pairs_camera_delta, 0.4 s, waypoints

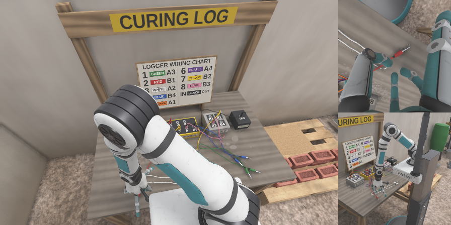R -155 396 836, 0 64 77, -97 -18 15, 25, tips 0 -21 133, 112 -36 130, 12 17 133, -12 16 133, -113 -37 129. Base. Camera 975, 0 -65 -76

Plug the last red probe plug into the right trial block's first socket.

position x=-1 y=+7 z=+6 rotation rx=+0.0 ry=-0.4 rz=+0.1 grip=-1 thumb thumb_x=+0 thumb_y=+0 thumb_z=+0 index index_x=+1 index_y=+0 index_z=-1 middle middle_x=+0 middle_y=+0 middle_z=+0 ring ring_x=+0 ring_y=+0 ring_z=+0 little little_x=+0 little_y=+0 little_z=+0 | base forward=+0 left=+0 turn_left=+0.0
